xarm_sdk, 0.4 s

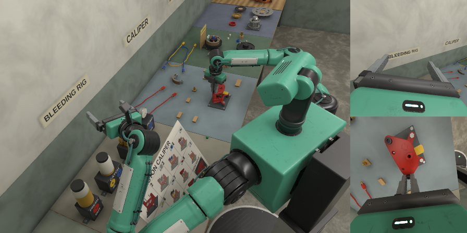R 618 -218 117, -1 0 -100, -97 -25 0, 11. L 444 438 499, 99 9 -7, 7 -97 -22, 110. Base. Camera -224 613 1099, 59 -39 -71, -60 -80 -6
right.set_servo_cartesian([618.3, -218.0, 117.4, 179.8, 0.3, -75.5])
right.set_gripper_position(81)
left.set_servo_cartesian([443.6, 438.0, 499.1, -108.3, -76.8, -67.2])
left.set_gripper_position(850)
base.move(0.0, 0.0, 0.0)

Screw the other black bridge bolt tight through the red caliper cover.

right.set_servo_cartesian([618.9, -218.5, 117.5, 179.7, 0.2, -100.1])
right.set_gripper_position(0)
left.set_servo_cartesian([443.8, 438.0, 499.1, -108.0, -76.8, -67.4])
